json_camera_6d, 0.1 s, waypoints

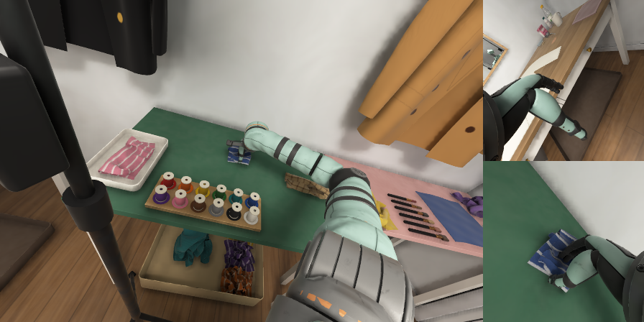R -7 -16 778, -27 73 63, 5 -65 76, 38, tips 12 14 105, 17 65 105, 3 65 105. L -608 114 140, -26 73 63, 86 47 -19, 81, tips 13 10 103, 18 -89 104, 3 -89 105. Base. Head -55 30. Camera 498, 26 -73 -63
{"right": {"position": [-0.007, -0.016, 0.778], "rotation": [-0.963, -0.231, -0.138, 0.046, -0.647, 0.761], "gripper": 0.038, "thumb": [0.012, 0.014, 0.105], "index": [0.017, 0.065, 0.105], "middle": [0.003, 0.065, 0.105]}, "left": {"position": [-0.608, 0.114, 0.140], "rotation": [0.440, -0.494, 0.750, 0.860, 0.471, -0.194], "gripper": 0.081, "thumb": [0.013, 0.010, 0.103], "index": [0.018, -0.089, 0.104], "middle": [0.003, -0.089, 0.105]}, "base": [0.000, 0.000, 0.000], "head": [-0.961, 0.522]}

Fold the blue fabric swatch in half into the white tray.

{"right": {"position": [-0.008, -0.013, 0.780], "rotation": [-0.963, -0.233, -0.136, 0.048, -0.645, 0.763], "gripper": 0.040, "thumb": [0.013, 0.013, 0.105], "index": [0.017, 0.065, 0.106], "middle": [0.003, 0.065, 0.105]}, "left": {"position": [-0.608, 0.114, 0.139], "rotation": [0.430, -0.501, 0.751, 0.865, 0.467, -0.185], "gripper": 0.081, "thumb": [0.013, 0.010, 0.103], "index": [0.018, -0.089, 0.104], "middle": [0.003, -0.089, 0.105]}, "base": [0.000, 0.000, 0.000], "head": [-0.955, 0.523]}
